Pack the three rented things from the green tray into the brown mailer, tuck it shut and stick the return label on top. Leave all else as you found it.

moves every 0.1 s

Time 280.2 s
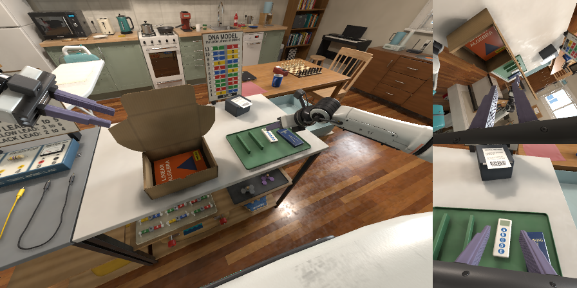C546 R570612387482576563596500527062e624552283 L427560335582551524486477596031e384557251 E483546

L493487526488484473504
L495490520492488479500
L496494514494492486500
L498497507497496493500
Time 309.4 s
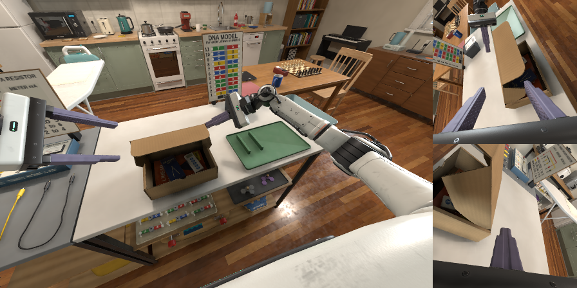C546 R487599373417555505471450582000e588571307 L435568318553568550527543414083e376568226 E483546

R479521513478512498500 L525490507477489491500
R475522503479512498500 L538496514478490491500
R470522498479512499500 L550499521478490491500
R468522495480511499500 L556500524480490491500
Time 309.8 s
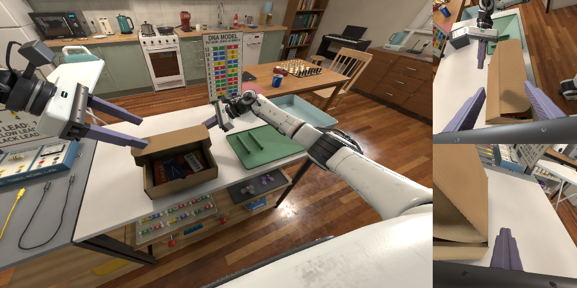C546 R475608373418558499486481597000e574571312 L453566326557575533544506411083e385563249 E483546

R469520494482509498500 L556499524482491492500
R475514494487507499500 L544499519487493494500
R483510495491505499500 L531499514492495496500e523497522
R492506497 L516499507e513501511
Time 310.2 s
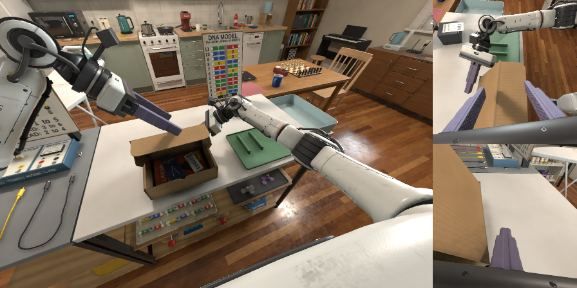C546 R465614371419559496495500600000e564571313 L471566333560576524552486416083e398559265 E483546

L504500503500499499500
hold
L500500500
L500501500
